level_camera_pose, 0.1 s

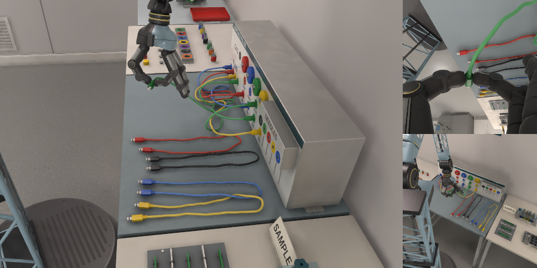R -130 537 924, -12 96 -26, 97 6 -24, 9, tips 0 -18 157, 30 97 175, 0 14 160, -30 107 171. Camera 1566, 2 62 79, 100 -3 0
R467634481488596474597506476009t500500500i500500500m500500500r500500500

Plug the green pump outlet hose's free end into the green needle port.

R473630475496598481600506507000t500522485i500499500m500465472r500501499
